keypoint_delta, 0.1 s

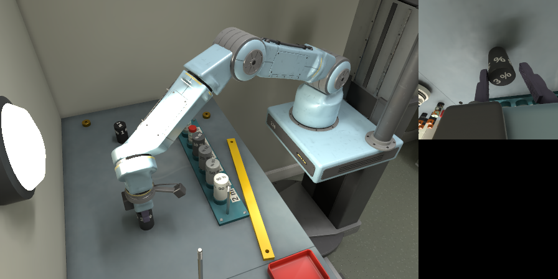R -159 672 480, -1 100 0, -35 0 94, 50. Camera 736, 0 65 76, 100 0 0

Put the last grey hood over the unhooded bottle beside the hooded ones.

R500500500495500513505500487
